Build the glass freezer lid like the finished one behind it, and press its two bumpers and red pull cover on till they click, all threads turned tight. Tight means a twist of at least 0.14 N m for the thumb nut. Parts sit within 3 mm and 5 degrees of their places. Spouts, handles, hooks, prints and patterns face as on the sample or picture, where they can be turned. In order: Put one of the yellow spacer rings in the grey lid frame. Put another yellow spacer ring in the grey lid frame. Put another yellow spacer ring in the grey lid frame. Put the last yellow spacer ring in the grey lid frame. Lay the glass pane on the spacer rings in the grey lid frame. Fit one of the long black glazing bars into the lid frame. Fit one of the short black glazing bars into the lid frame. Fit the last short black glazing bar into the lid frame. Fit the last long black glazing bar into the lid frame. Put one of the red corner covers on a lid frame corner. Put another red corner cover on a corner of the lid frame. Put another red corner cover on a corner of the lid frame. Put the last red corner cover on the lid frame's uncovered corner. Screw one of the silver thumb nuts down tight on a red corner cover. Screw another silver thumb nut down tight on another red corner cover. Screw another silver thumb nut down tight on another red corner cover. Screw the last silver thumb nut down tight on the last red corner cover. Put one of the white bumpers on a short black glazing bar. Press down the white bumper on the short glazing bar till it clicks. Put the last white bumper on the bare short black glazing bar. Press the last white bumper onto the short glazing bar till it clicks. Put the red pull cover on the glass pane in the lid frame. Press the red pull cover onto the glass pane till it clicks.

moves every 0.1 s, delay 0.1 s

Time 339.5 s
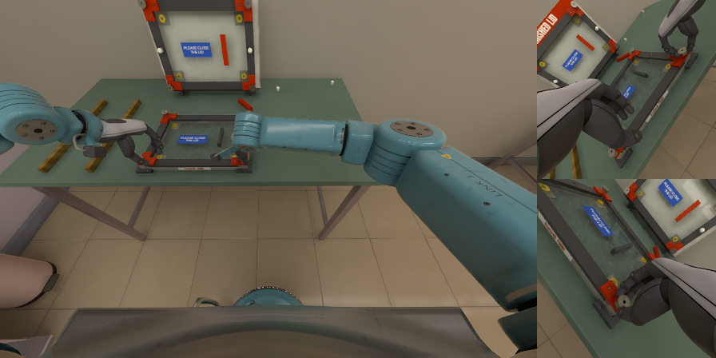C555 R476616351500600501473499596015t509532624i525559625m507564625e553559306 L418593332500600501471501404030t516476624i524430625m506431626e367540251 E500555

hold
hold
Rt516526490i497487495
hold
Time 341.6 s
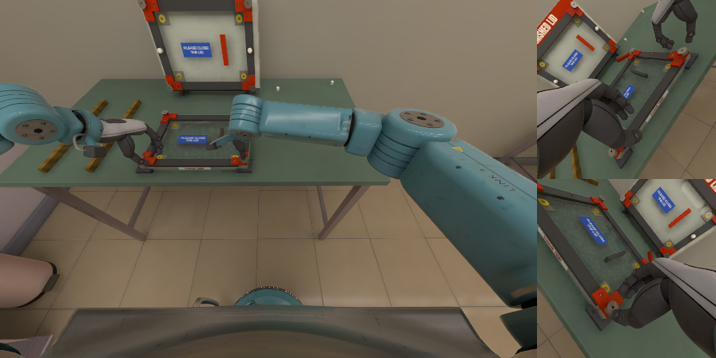C555 R476606351500600501469499595030t514524624i524570625m507569626e555555307 L418593332500600501471501404030t516476624i524430625m506431626e367540251 E500555

hold
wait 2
B502501497
B506503490
B511506480
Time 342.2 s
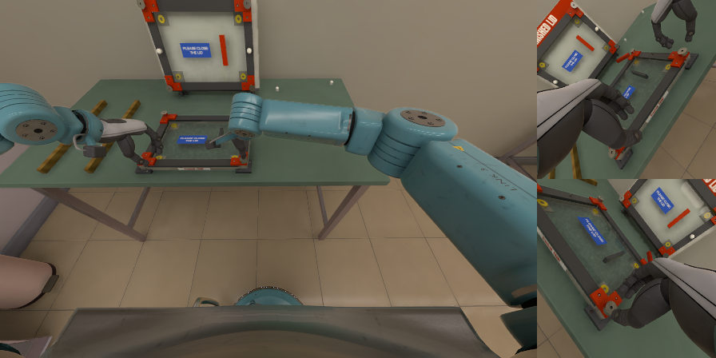C555 R476605351500600501469499595030t515524624i524570625m507569626e555555307 L418593333500600501471501404030t516476624i524430625m506431626e367540251 E500555

B517509471
B522512462
B527514454
B531516447
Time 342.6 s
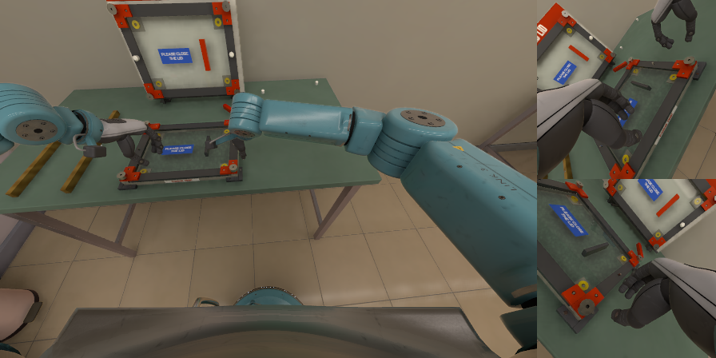C555 R476606351500600501469499595030t515524624i524570625m507569626e555555307 L418593332500600501471501404030t516476624i524430625m506431626e367540251 E500555

B535518440
B539520434
B542521429
B544521426
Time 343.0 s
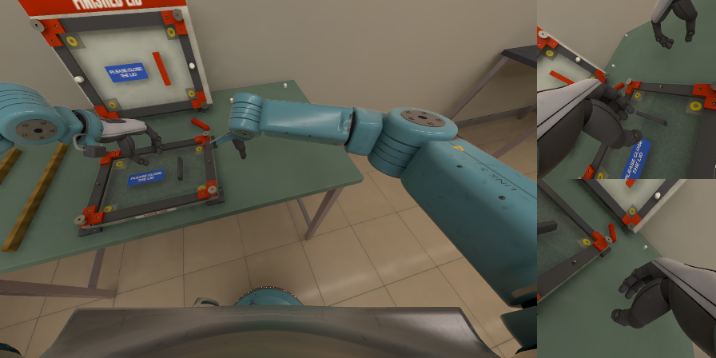C555 R476606351500600501469499595030t515524624i524570625m507569626e555555307 L418593332500600501471501404030t516476624i524430625m506431626e367540251 E500555

B546522423
B547522421
B547523420
B547523421
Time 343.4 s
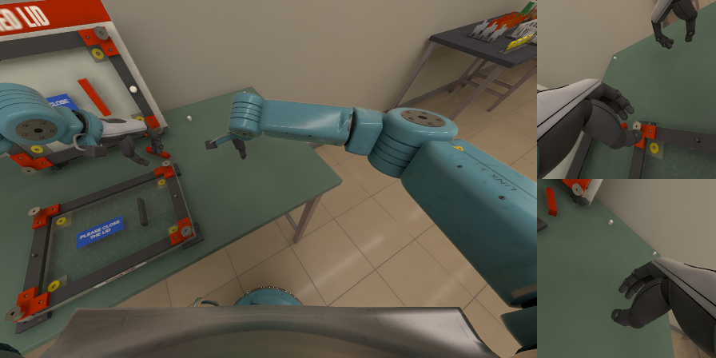C555 R476606350500600501469499595030t515524624i524570625m507569626e555555307 L418593332500600500471500404030t516476624i524430625m506431626e367540251 E500555

B546522422
B544521425
R501500500 B542520429
B539519433
